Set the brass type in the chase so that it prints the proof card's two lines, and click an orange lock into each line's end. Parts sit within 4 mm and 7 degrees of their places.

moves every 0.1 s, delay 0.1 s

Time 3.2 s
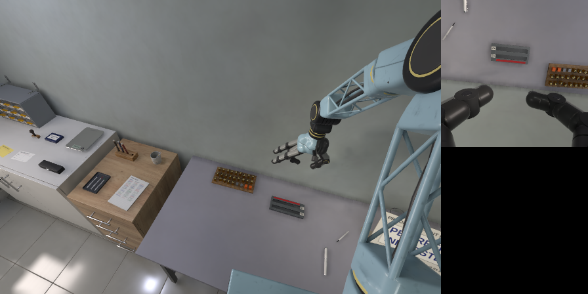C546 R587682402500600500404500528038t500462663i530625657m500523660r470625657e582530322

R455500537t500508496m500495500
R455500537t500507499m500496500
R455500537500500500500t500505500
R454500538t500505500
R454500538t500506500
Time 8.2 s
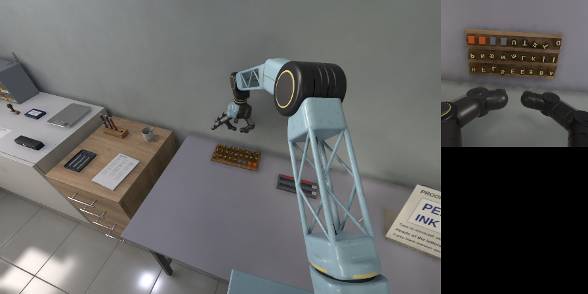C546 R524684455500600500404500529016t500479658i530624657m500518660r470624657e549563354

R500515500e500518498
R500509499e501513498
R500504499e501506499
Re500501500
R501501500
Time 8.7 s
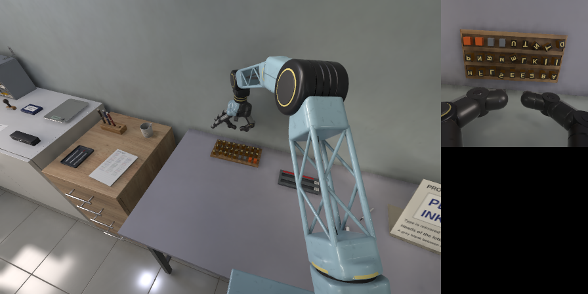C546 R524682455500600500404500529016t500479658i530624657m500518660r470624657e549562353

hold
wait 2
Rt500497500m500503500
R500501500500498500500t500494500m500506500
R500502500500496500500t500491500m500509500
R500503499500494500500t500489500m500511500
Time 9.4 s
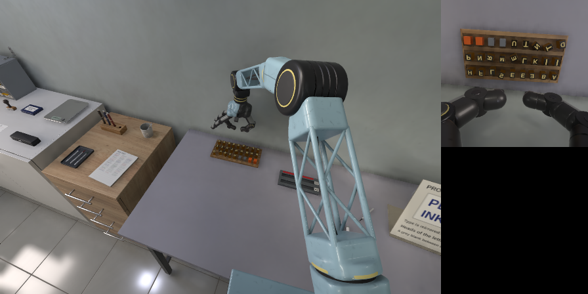C546 R524682455500600500404500527026t500475658i530624657m500524660r470624657e549562354

R501503499500493500500t500488501m500511501
R501503499500491500500t500488506m500512506
R500504500500489500500t500488511m500512511
R499505499500488500500t500489514m500507512
R499505499500487500500t500489513m500510512
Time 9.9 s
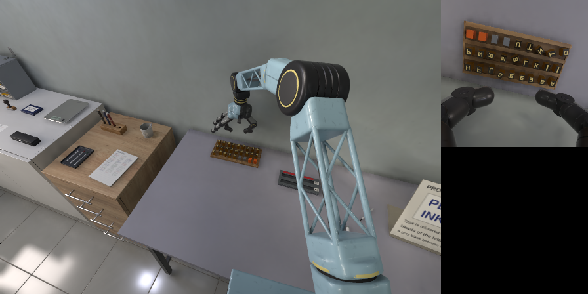C546 R524684454500600500401500510062t500457668i530624657m500542671r470624657e551563354

R500505499500485500500t500490508m500511508
R500506499500484500500t500490503m500512504
R501507499500484500500t500490500m500511501
R501507499500483500500t500489500m500511500
R500507499500482500500t500488500m500511500
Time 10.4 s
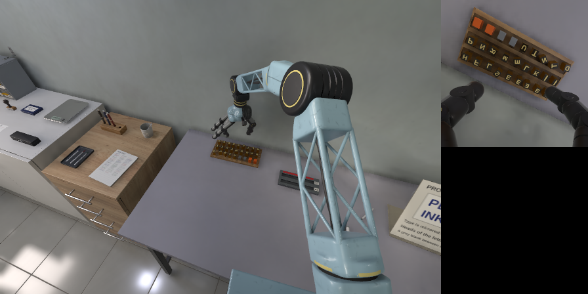C546 R524687454500600500402500482095t500440676i530624657m500559678r470624657e554565356

R500508498500481500500t500488500m500511500
R500508498500481500500t500487500m500511500
R500508498500481500500t500487499m500512499
R499508499500481500500t500487499m500512499
R500508499500481500500t500490500m500510500
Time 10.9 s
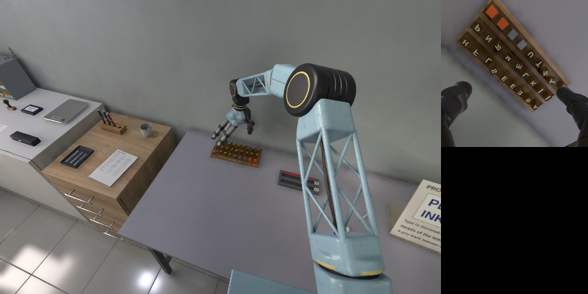C546 R524692453500600500413500450131t500422676i530624657m500577678r470624657e557567357

R501509499500482500500t500492500m500506500
R500509498500482501500
R499509498500482501500t500499500
R500508498500482500500
R501508498500483500500
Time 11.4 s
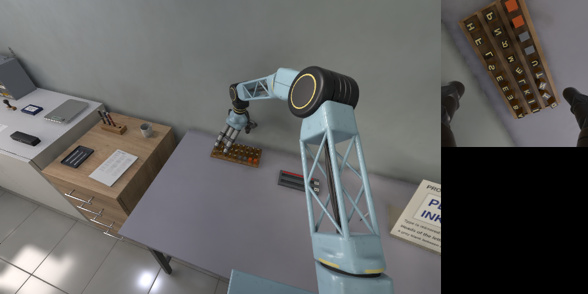C546 R524696452500600500434500425144t500416676i530624657m500582678r470624657e561570358

R500508499500484500500
R500509499500485500500
R500509498500486500500
R500508498500487500500
R500507499501489500500
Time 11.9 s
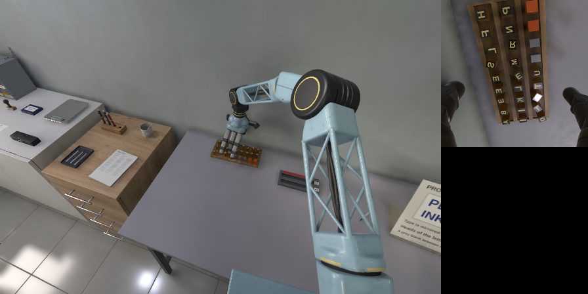C546 R524700452500600499457499410144t500416676i530624657m500582678r470624657e564573360

R500507499501490500500
R500507498500492500500
R500506499500494500500
R500507499500496500500
R500506499500497500500
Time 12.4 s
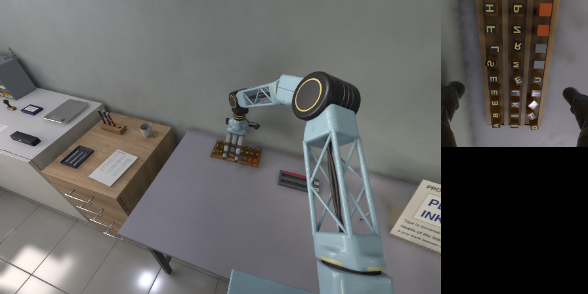C546 R524704451500600500469500405144t500416676i530624657m500582678r470624657e565575361

R500506498
R500505499
R500504499
R500503499
R500502499
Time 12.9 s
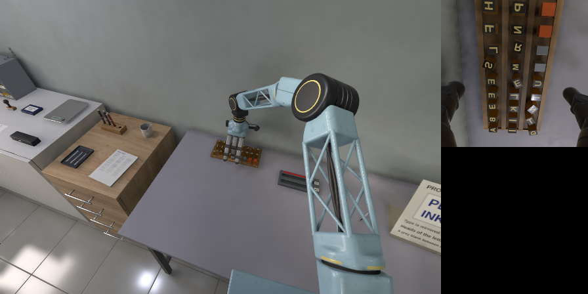C546 R524706451500600500470500405144t500416676i530624657m500582678r470624657e565576361

R500502499
R500502500
hold
hold
hold
R500504500499500500500
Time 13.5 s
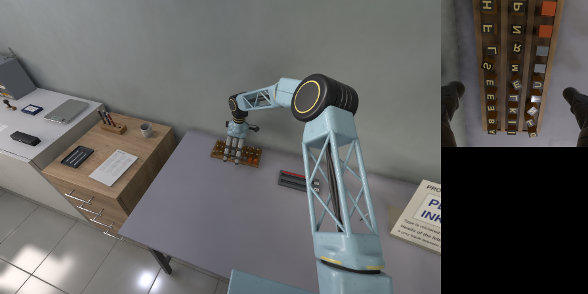C546 R524707451500600500470500405144t500416676i530624657m500582678r470624657e565576361

R500510500498500501500
R500515499
R500517499
R500515500
R500513501
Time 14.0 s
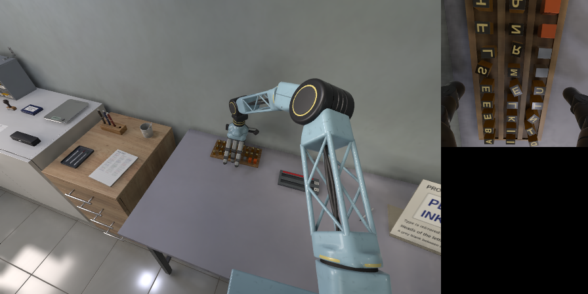C546 R524714450499600498470498405144t500416676i530624657m500582678r470624657e565581364

R501510500
R500507499
R500504500
R500503500
hold
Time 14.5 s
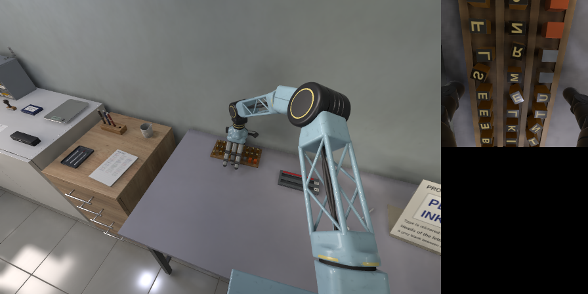C546 R524718450499600498470498405144t500416676i530624657m500582678r470624657e565584364

hold
hold
hold
R500500498
R499500496
R499499495
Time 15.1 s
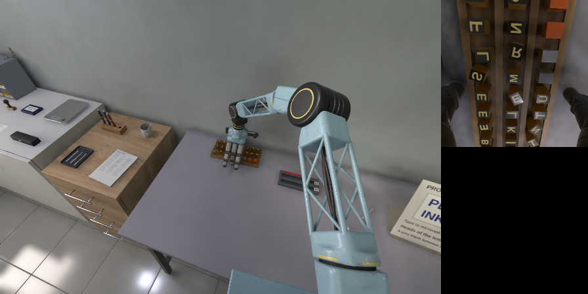C546 R523718450499600498470498405144t500416676i530624657m500582678r470624657e565583364

R499499496
R499500495
R498501495
R498500494t500501500
R498500494
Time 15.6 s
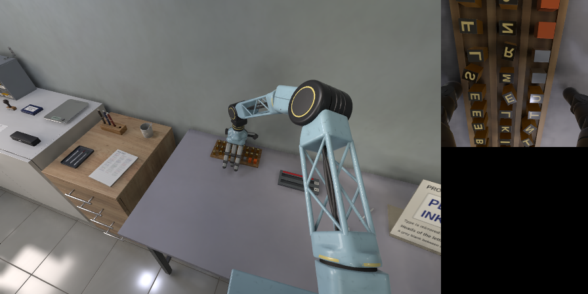C546 R523718448499600499470498405147t500412675i530624657m500582678r470624657e565581363

R498500493t500504501
R498501492t500506502
R497501492t500508503
R497501492t500509503
R498501492t500509503
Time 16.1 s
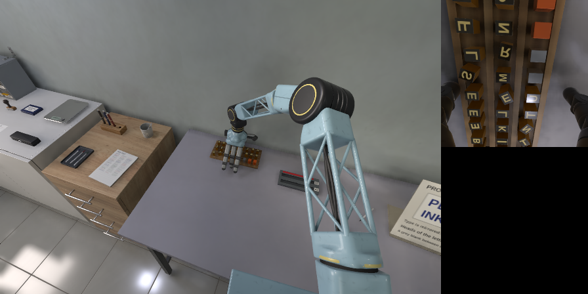C546 R522717445499600499470499405148t500411674i530624657m500582678r470624657e564579362

R498501492t500510503
R498501493t500510503
R498501492t500510503
R498501492t500510503
R498501493
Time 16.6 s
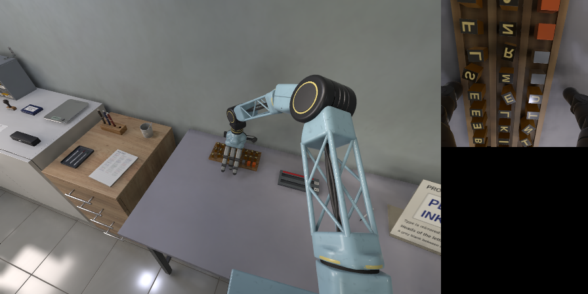C546 R521717442499600499470499405145t500415676i530624657m500582678r470624657e564576362

R498501495
R499502496
R499502496
hold
hold
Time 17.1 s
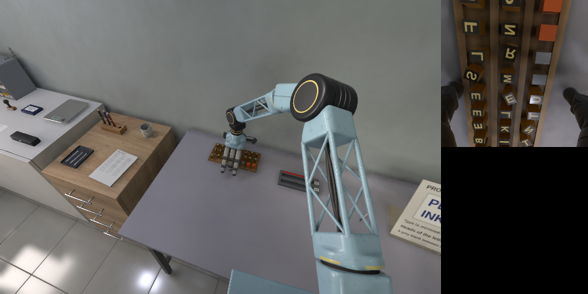C546 R521717441500600499470499405144t500415676i530624657m500582678r470624657e564576361

hold
R500499501t500504501m500498500
R501495503t500501500m500495500
R501488503m500492500
R501481502t500499500m500490500
R500476500m500490500
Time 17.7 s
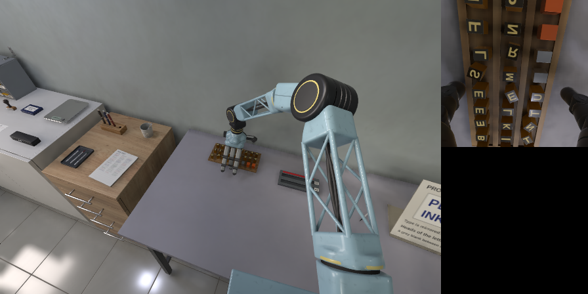C546 R521714441499600498470498405136t500417676i530624657m500576678r470624657e565574360

R499477498m500489500
R500480497m500489500
R501484497m500489500
R503491498m500489500
R505496498m500489500
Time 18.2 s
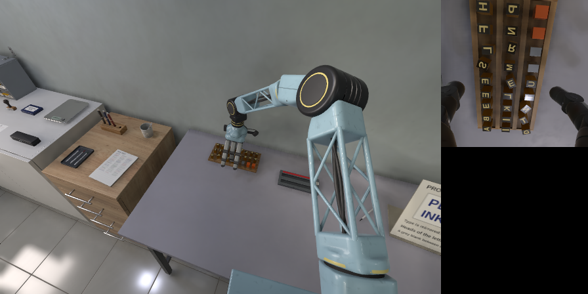C546 R521704441499600498470498405120t500415676i530624657m500559678r470624657e566568357

R507499498m500488499
R509500498m500488494
R510500498m500488489
R510500497m500490485
R511500497m500491488
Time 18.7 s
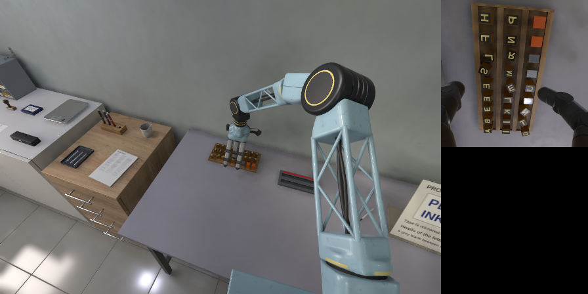C546 R525704440499600498470498405101t500415676i530624657m500539670r470624657e569567356

R511500497500501500500m500491493
R513500497m500490498
R513500497m500490499
R514500497501500499500m500489500
R514500496t500517500i500499501m500497498r500499501
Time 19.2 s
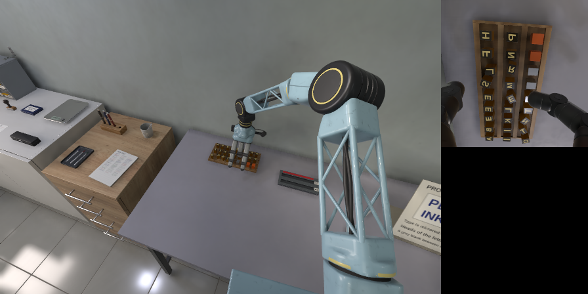C546 R531704438499600499469498405086t500415676i530624657m500525660r470624657e572565355

R514499496t500530501i500495504m500489494r500495504
R515499496500501500500t500512499i500501500m500498500r500501500
R515500497t500505499m500499502
R513500497t500501499
R512500497t500506499
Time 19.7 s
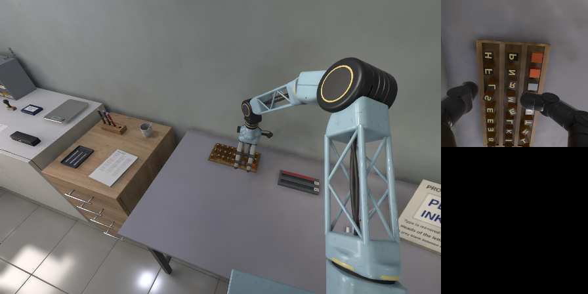C546 R538704436500600499469499405061t500434676i530625657m500518659r470625657e576563353

R512500497t500509500
R512500497t500506500
R511499497500501500500t500502500
R509499497
R509499498
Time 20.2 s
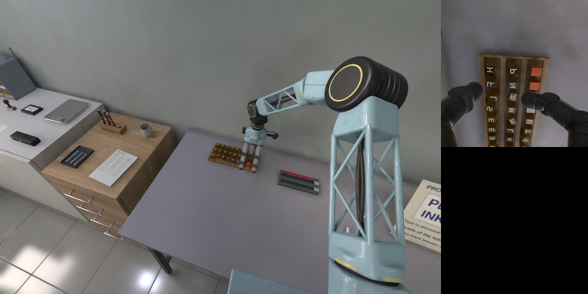C546 R544704435500600500468499405053t500442676i530625657m500519660r470625657e579562352

R508500498t500495501i500498502m500492496r500498502
R507501499t500509501i500493506m500481489r500493506
R504501499t500488500i500499500m500501501r500499500
R502502499t500492499i500502498r500502498
R501503499t500494499
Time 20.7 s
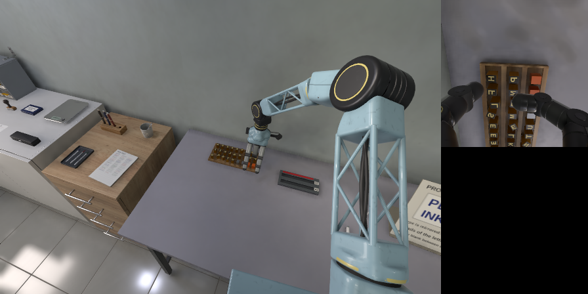C546 R547704434500600500468499405048t500439677i530621660m500510656r470621660e581561351

R500504500t500499500m500505502
R500505500t500499500
R500506500t500498500
R500507500t500500499
R500507500t500502500
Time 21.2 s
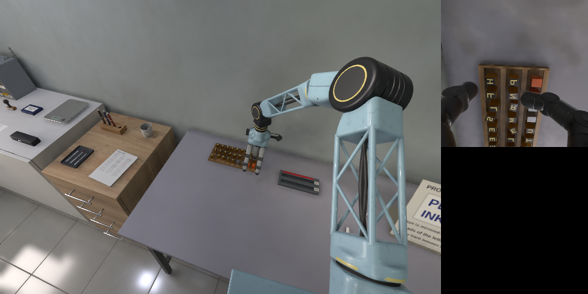C546 R548707434500600499468499405061t500434676i530625656m500518660r470625656e581563352

R500507500t500504500
R500506500t500505500
R500506500t500505500
R500505500t500504500
R500504500
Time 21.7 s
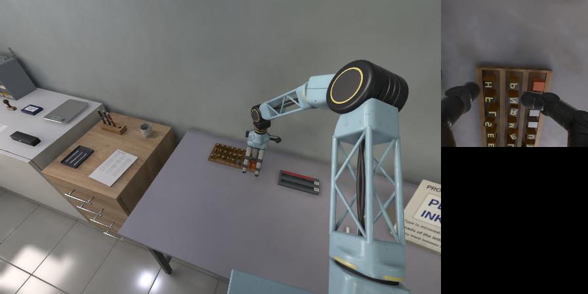C546 R547710434500600499468499405056t500439676i530625656m500518660r470625656e581565353

hold
R501501500
Rt500499500
Rt500498500
Rt500494502i500498502m500493497r500498502
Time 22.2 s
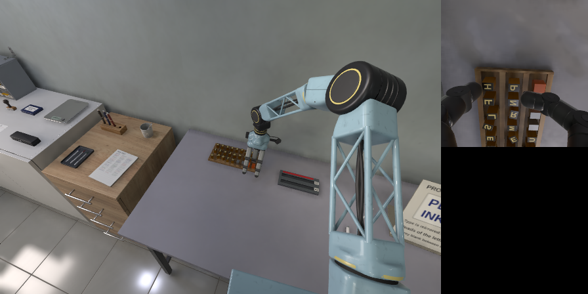C546 R548711434500600499468499405054t500441676i530625656m500518660r470625656e581565354

Rt500508502i500493506m500482490r500493506
Rt500524500i500493506m500473483r500493506
Rt500486499i500498501m500507504r500498501
Rt500482498i500505496m500517509r500505496
Rt500483498
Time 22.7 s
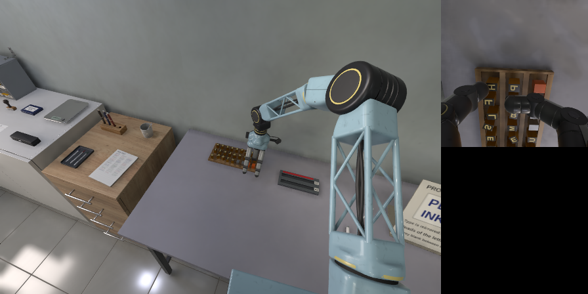C546 R548711434500600499468499405039t500443678i530619661m500505654r470619661e581565354

Rt500498498
Rt500500499
Rt500499500
Rt500499500
Rt500504500
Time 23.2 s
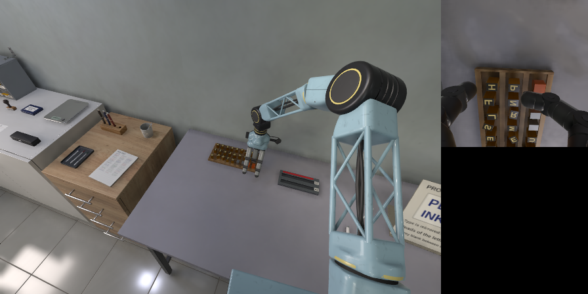C546 R548711434500600499468499405063t500432676i530625657m500518660r470625657e581565354

Rt500507500
Rt500507500
R500498499t500506500m500502500
R500495499t500504500
R500492500t500503500
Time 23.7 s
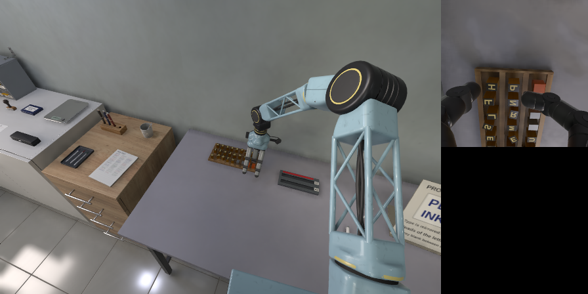C546 R548710434500600500468500405056t500440676i530625657m500520660r470625657e581565353

R500492500t500501500
R500495500
Rt500498500
hold
Rt500495500
Rt500497501i500498502m500491496r500498502
Rt500488500i500499500m500501500r500499500
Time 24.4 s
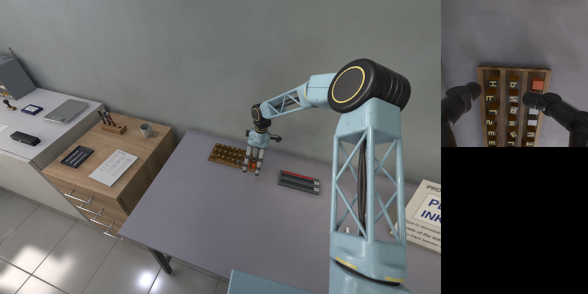C546 R548708434500600499468499405058t500439676i530625657m500520660r470625657e581564353

Rt500493500m500502501
Rt500499499i500501498r500501498
Rt500505500
hold
hold
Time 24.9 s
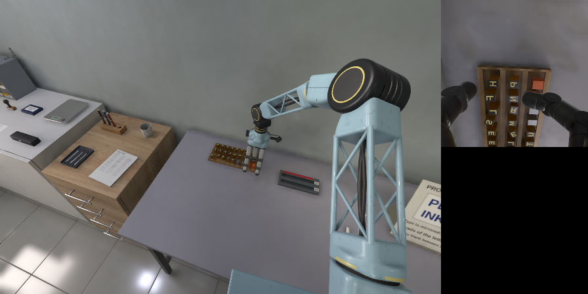C546 R548708434500600499468499405063t500435676i530619662m500520660r470619662e581564353

Rt500505500
Rt500506500
hold
hold
hold
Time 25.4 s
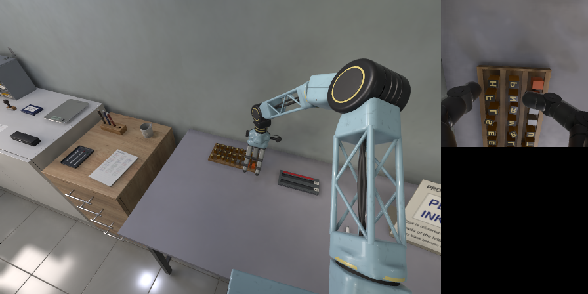C546 R548708434500600499468499405055t500442676i530619662m500520660r470619662e581564353

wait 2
Rt500494500m500499499
Rt500501501i500503497m500487494r500503497
Rt500516500i500499500m500477487r500499500
Rt500527498i500496503m500473483r500496503
Rt500486499i500508493m500512506r500508493
Rt500480500
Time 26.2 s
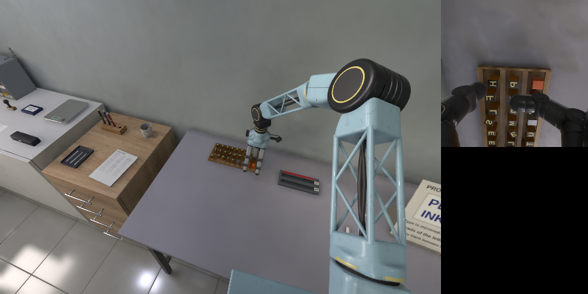C546 R548708434500600499468499405018t500456676i530613667m500497647r470613667e581564353

Rt500482500
Rt500494499
Rt500497500
Rt500495500
hold
Rt500501499
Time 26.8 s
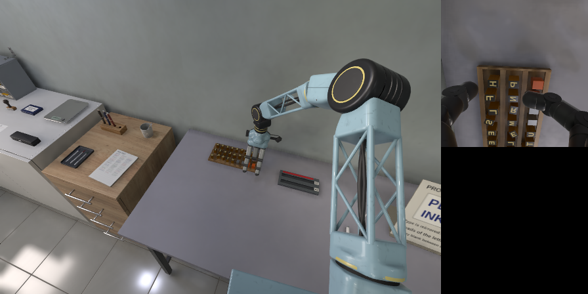C546 R548708434500600499468499405065t500433677i530622659m500521660r470622659e581564353

Rt500505499
Rt500507499
Rt500507500
Rt500507500
hold
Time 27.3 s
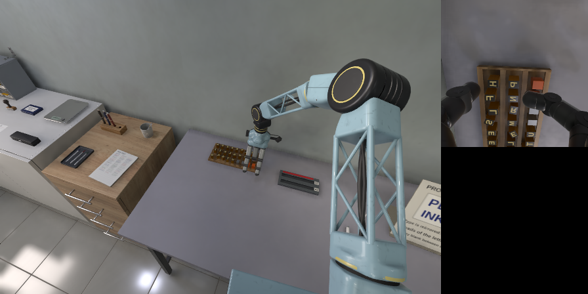C546 R548708434500600499468499405057t500440676i530622659m500521660r470622659e581564353

hold
Rt500501500
Rt500499500
Rt500497500
Rt500496500
Rt500492501i500502498m500494497r500502498
Rt500510499i500501499m500492502r500501499
Rt500529499m500492502
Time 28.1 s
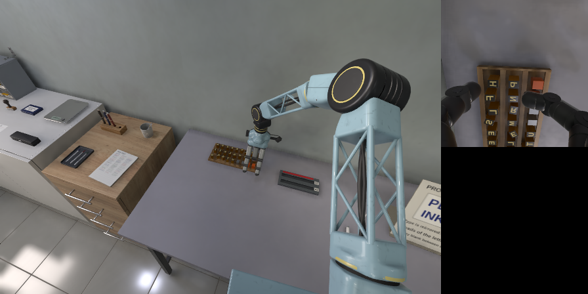C546 R548708434500600499468499405054t500440676i530621660m500516659r470621660e581564353

Rm500492502
Rt500526499m500492502
Rt500521498m500494502
Rm500497503
Rt500508499m500501504
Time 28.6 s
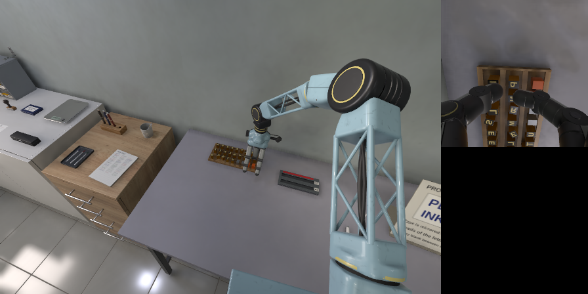C546 R548708434500600499468499405007t500476675i530621660m500507664r470621660e581564353

Rt500501501m500503504
Rm500504504
Rm500504504
Rm500504504
Rm500504504
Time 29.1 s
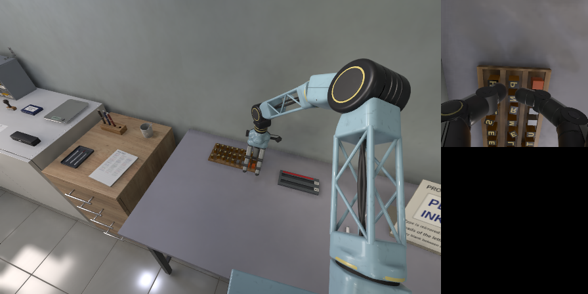C546 R548708434500600499468499405012t500477676i530621660m500512671r470621660e581564353

Rm500504504
Rt500493500i500504496m500504499r500504496
Rt500478494m500515487
Rt500483489m500518487
Rt500492484m500513491
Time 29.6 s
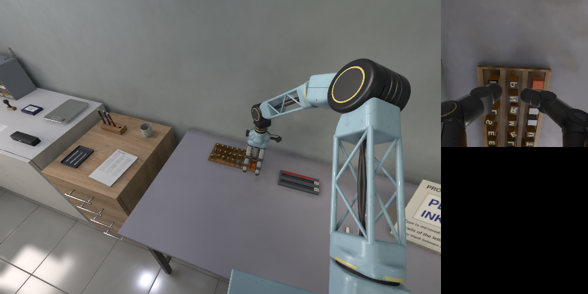C546 R548708434500600499468499405039t500463671i530621661m500525663r470621661e581564353

Rt500503486m500502497
Rt500506491i500504496m500494499r500504496
Rt500504497m500490500
Rt500505501m500495500
Rt500506501m500495500
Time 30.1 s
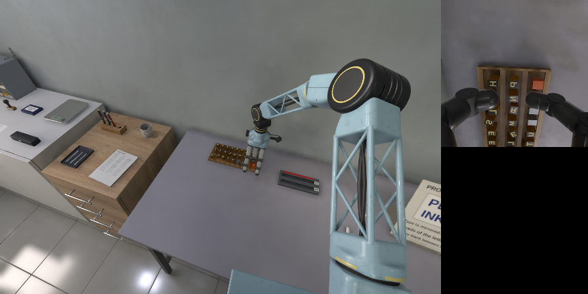C546 R548708434500600499468499405030t500469657i530620661m500522660r470620661e581564353

Rt500506500m500496500
Rt500504500
Rt500504500
Rt500504500
Rt500504500
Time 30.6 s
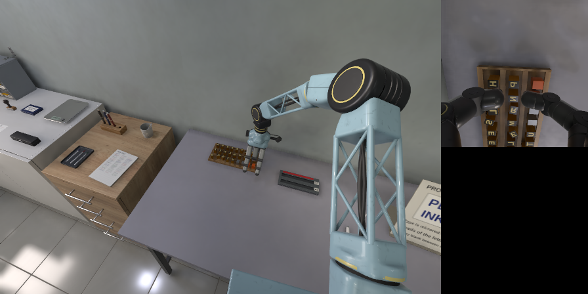C546 R548708434500600499468499405020t500476658i530620661m500519660r470620661e581564353

Rt500501499i500504496m500496499r500504496
Ri500505496m500500501r500505496
Rt500501500m500499500
Rt500502500i500503497m500502500r500503497
Ri500504496r500504496
